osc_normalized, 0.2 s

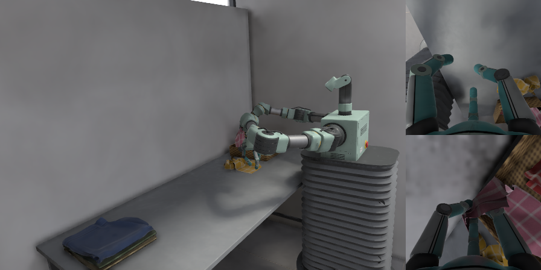R 820 -248 980, 72 0 -69, -69 0 -72, 0, tips 0 -9 146, 3 5 147, -7 5 143. L 403 323 950, 3 -10 -99, 91 42 -1, 63, tips 0 10 147, 43 -25 147, -50 -29 147. Base. Camera -371 1634 1492, 63 -74 -24, -77 -63 -8

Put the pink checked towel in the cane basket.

[0.033, -0.002, -0.032, 0.000, -0.007, 0.001, 0.38, 0.000, 0.000, 0.000, 0.000, 0.000, 0.000, 0.000, 0.000, 0.000, 0.001, 0.002, -0.001, 0.000, 0.000, 0.000, 0.12, 0.000, 0.000, 0.000, 0.000, 0.000, 0.000, 0.000, 0.000, 0.000, 0.000, 0.000, 0.000]
